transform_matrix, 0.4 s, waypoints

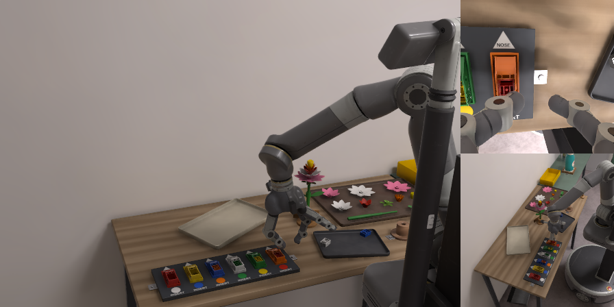R 319 321 73, 2 -17 -99, 13 -98 17, 27, tips 0 -27 176, 30 121 160, 0 23 177, -30 124 157. Camera -928 743 845, 91 -18 -36, -19 -98 0
matrix: 0.991 0.134 0.025 0.319 0.136 -0.977 -0.167 0.321 0.002 0.169 -0.986 0.073; gripper: 0.027; thumb: 0.000 -0.027 0.176; index: 0.030 0.121 0.160; middle: 0.000 0.023 0.177; ring: -0.030 0.124 0.157

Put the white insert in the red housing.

matrix: 0.953 -0.303 -0.027 0.319 -0.304 -0.948 -0.093 0.248 0.003 0.097 -0.995 0.083; index: 0.030 0.122 0.159; middle: 0.000 0.024 0.178
